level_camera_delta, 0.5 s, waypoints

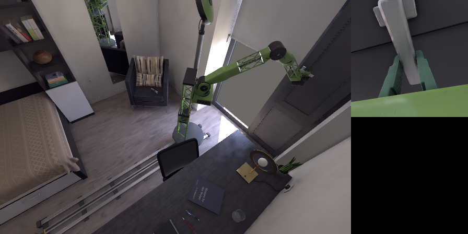R 1451 925 1392, 80 0 59, 0 -100 0, 27. Base. Camera 2345, 3 78 63, 100 -4 0

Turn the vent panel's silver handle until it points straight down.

R512499510500502500473 B500500500
